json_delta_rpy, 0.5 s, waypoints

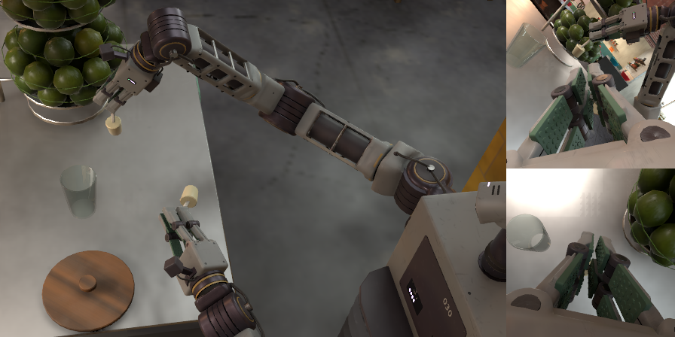R 698 -476 228, 51 -16 -84, -34 -94 -3, 6. L 591 -189 193, 26 -96 -3, -38 -14 91, 6. Camera 683 498 1190, -20 -61 -77, -98 18 11

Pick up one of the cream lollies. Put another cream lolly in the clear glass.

{"right": {"position": {"x": 35.4, "y": 72.0, "z": 3.3}, "rotation": {"roll": -1.3, "pitch": 0.5, "yaw": 0.0}, "grip": 0.00}, "left": {"position": {"x": 28.4, "y": 9.6, "z": 21.5}, "rotation": {"roll": -22.7, "pitch": 10.4, "yaw": 1.5}, "grip": 0.00}}
